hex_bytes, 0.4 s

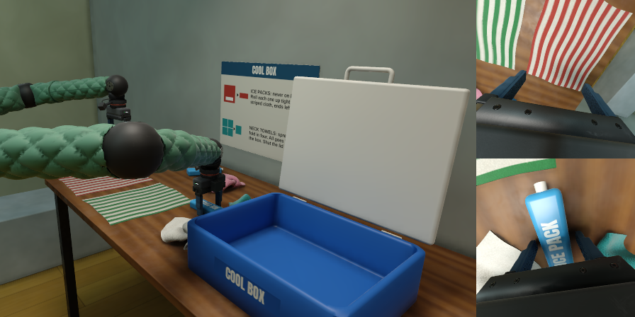R -85 509 1150, 0 100 0, 69 0 72, 75. L -491 331 1477, 0 100 0, -77 0 64, 110. Camera 525, 1 27 96, 100 -3 0

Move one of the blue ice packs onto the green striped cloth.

8127F57F48008007FF5178008028008008007FF000
